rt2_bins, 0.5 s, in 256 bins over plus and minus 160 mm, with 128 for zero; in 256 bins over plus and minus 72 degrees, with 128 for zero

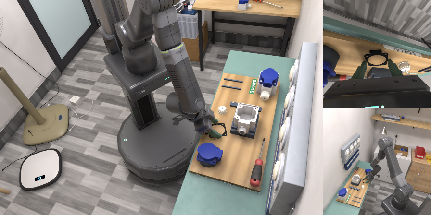R 511 74 834, 27 50 -82, -88 48 0, 61. Base. Camera 1000 -320 1750, -60 23 -77, 52 84 -15

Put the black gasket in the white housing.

0 127 128 137 128 128 134 158 128 128 128
